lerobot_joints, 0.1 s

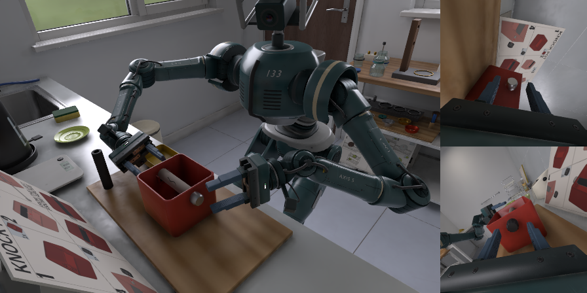R joints 96 30 -114 75 26 49 -96, 550 22 93, 0 100 -2, 95 -1 -31, 55. L joints 14 53 -12 131 24 -37 -52, 521 227 97, 93 -35 -8, 9 1 100, 55. Torso joints 247. Base. Camera 806 594 512, -55 -65 -53, -73 68 -7
{"right_j1.pos": 95.9, "right_j2.pos": 29.6, "right_j3.pos": -114.1, "right_j4.pos": 75.4, "right_j5.pos": 26.1, "right_j6.pos": 49.2, "right_j7.pos": -96.3, "right_grip.pos": 50, "left_j1.pos": 13.6, "left_j2.pos": 52.9, "left_j3.pos": -12.3, "left_j4.pos": 130.7, "left_j5.pos": 23.9, "left_j6.pos": -37.3, "left_j7.pos": -52.2, "left_grip.pos": 50, "t1.pos": 247.0, "forward.pos": 0.0, "left.pos": 0.0, "turn_left.pos": 0.0}

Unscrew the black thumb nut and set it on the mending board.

{"right_j1.pos": 96.4, "right_j2.pos": 29.0, "right_j3.pos": -114.6, "right_j4.pos": 76.1, "right_j5.pos": 27.2, "right_j6.pos": 48.2, "right_j7.pos": -92.4, "right_grip.pos": 50, "left_j1.pos": 16.0, "left_j2.pos": 51.0, "left_j3.pos": -14.5, "left_j4.pos": 129.5, "left_j5.pos": 22.9, "left_j6.pos": -38.1, "left_j7.pos": -52.9, "left_grip.pos": 50, "t1.pos": 247.0, "forward.pos": -0.2, "left.pos": -0.1, "turn_left.pos": 0.0}
